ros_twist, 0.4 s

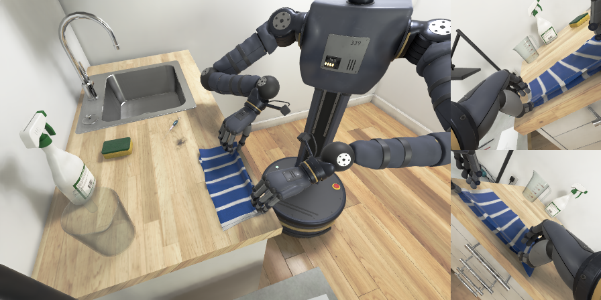R 491 -231 948, 22 -10 -97, 87 -43 24, 20, tips 15 29 124, 21 64 125, 4 65 125, -13 65 122, -28 67 109. L 640 -79 947, 32 -34 -88, -62 63 -47, 21, tips 15 -29 124, 21 -65 125, 4 -65 125, -13 -65 122, -27 -67 109. Camera 972 12 1482, -61 -36 -71, -46 89 -5

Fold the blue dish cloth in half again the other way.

right_twist: {linear: {x: 0.011, y: 0.005, z: 0.079}, angular: {x: 0.01, y: 0.00, z: 0.14}}
right_gripper: {position: 0.047}
right_thumb: {thumb_x: 0.000, thumb_y: -0.038, thumb_z: 0.000}
right_index: {index_x: 0.000, index_y: 0.039, index_z: 0.000}
right_middle: {middle_x: 0.000, middle_y: 0.040, middle_z: 0.001}
right_ring: {ring_x: 0.000, ring_y: 0.034, ring_z: 0.000}
right_little: {little_x: -0.001, little_y: 0.035, little_z: -0.001}
left_twist: {linear: {x: -0.042, y: 0.018, z: 0.077}, angular: {x: 0.03, y: 0.09, z: 0.19}}
left_gripper: {position: 0.047}
left_thumb: {thumb_x: 0.000, thumb_y: 0.039, thumb_z: 0.000}
left_index: {index_x: 0.000, index_y: -0.039, index_z: 0.000}
left_middle: {middle_x: 0.000, middle_y: -0.038, middle_z: 0.000}
left_ring: {ring_x: 0.001, ring_y: -0.036, ring_z: 0.000}
left_little: {little_x: -0.001, little_y: -0.038, little_z: 0.000}
